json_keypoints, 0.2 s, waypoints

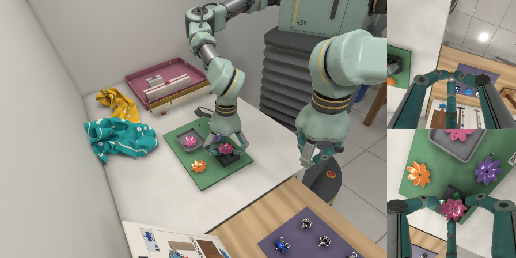R 565 -4 53, 7 -3 -100, -97 22 -7, 57, tips 0 -36 138, 32 18 138, -31 19 138. L 520 228 149, 0 0 -100, -57 82 0, 11, tips 0 13 146, 12 -7 146, -12 -7 147. Base. Camera 902 329 562, -43 -62 -65, -74 66 -14
{"right": {"points": [556.7, -0.4, 172.5, 602.4, -12.2, 55.7, 527.5, 4.4, 50.0], "thumb": [0.0, -36.3, 138.0], "index": [31.7, 18.4, 137.7], "middle": [-31.3, 18.6, 137.9]}, "left": {"points": [519.6, 228.1, 269.5, 510.8, 241.3, 149.5, 528.7, 215.5, 149.5], "thumb": [0.0, 13.1, 146.2], "index": [11.9, -7.0, 146.0], "middle": [-12.2, -7.3, 146.6]}, "base": [0.0, 0.0, 0.000]}

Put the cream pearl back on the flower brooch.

{"right": {"points": [557.1, -1.0, 192.0, 602.8, -12.7, 75.2, 528.0, 3.9, 69.6], "thumb": [0.0, -36.4, 138.0], "index": [31.7, 18.3, 137.8], "middle": [-31.3, 18.4, 138.0]}, "left": {"points": [520.3, 224.2, 269.4, 514.7, 232.9, 149.4, 526.1, 216.5, 149.4], "thumb": [-1.0, 6.5, 143.3], "index": [6.2, -4.5, 143.6], "middle": [-4.3, -1.9, 142.6]}, "base": [0.1, 0.2, 0.000]}
